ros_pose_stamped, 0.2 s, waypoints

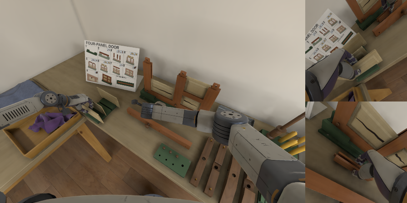R 590 7 25, 8 -3 -100, 88 -47 8, 18, tips 15 36 126, 21 69 128, 3 69 129, -10 41 66, -21 39 60. L 546 407 90, 7 -3 -100, -83 56 -7, 11, tips 15 -34 125, 19 -61 125, 4 -60 125, -10 -40 66, -22 -39 59. Base. Head 4 50. Camera 127 6 697, 64 5 -77, 7 -100 0
right_pose: {position: {x: 0.5903, y: 0.0071, z: 0.0250}, orientation: {x: 0.857, y: 0.514, z: 0.026, w: 0.032}}
right_gripper: {position: 0.0181}
right_thumb: {thumb_x: 0.0150, thumb_y: 0.0358, thumb_z: 0.1255}
right_index: {index_x: 0.0209, index_y: 0.0691, index_z: 0.1281}
right_middle: {middle_x: 0.0026, middle_y: 0.0687, middle_z: 0.1291}
right_ring: {ring_x: -0.0097, ring_y: 0.0405, ring_z: 0.0659}
right_little: {little_x: -0.0213, little_y: 0.0390, little_z: 0.0599}
left_pose: {position: {x: 0.5463, y: 0.4074, z: 0.0899}, orientation: {x: -0.470, y: 0.882, z: -0.030, w: 0.021}}
left_gripper: {position: 0.0113}
left_thumb: {thumb_x: 0.0146, thumb_y: -0.0340, thumb_z: 0.1247}
left_index: {index_x: 0.0187, index_y: -0.0607, index_z: 0.1254}
left_middle: {middle_x: 0.0035, middle_y: -0.0600, middle_z: 0.1250}
left_ring: {ring_x: -0.0096, ring_y: -0.0402, ring_z: 0.0662}
left_little: {little_x: -0.0215, little_y: -0.0392, little_z: 0.0592}
base: {forward: 0.0000, left: 0.0000, turn_left: 0.000}
head: {pan: 0.071, tilt: 0.874}

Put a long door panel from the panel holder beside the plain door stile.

right_pose: {position: {x: 0.5899, y: 0.0065, z: 0.0207}, orientation: {x: 0.857, y: 0.513, z: 0.027, w: 0.032}}
right_gripper: {position: 0.0036}
right_thumb: {thumb_x: 0.0163, thumb_y: 0.0618, thumb_z: 0.1156}
right_index: {index_x: 0.0207, index_y: 0.0570, index_z: 0.1258}
right_middle: {middle_x: 0.0036, middle_y: 0.0558, middle_z: 0.1248}
right_little: {little_x: -0.0211, little_y: 0.0390, little_z: 0.0600}
left_pose: {position: {x: 0.5494, y: 0.4056, z: 0.1215}, orientation: {x: -0.471, y: 0.882, z: -0.031, w: 0.021}}
left_gripper: {position: 0.0338}
left_thumb: {thumb_x: 0.0150, thumb_y: -0.0231, thumb_z: 0.1242}
left_index: {index_x: 0.0213, index_y: -0.0712, index_z: 0.1255}
left_middle: {middle_x: 0.0050, middle_y: -0.0699, middle_z: 0.1251}
left_ring: {ring_x: -0.0096, ring_y: -0.0397, ring_z: 0.0655}
left_little: {little_x: -0.0214, little_y: -0.0393, little_z: 0.0592}
base: {forward: -0.0001, left: -0.0001, turn_left: 0.000}
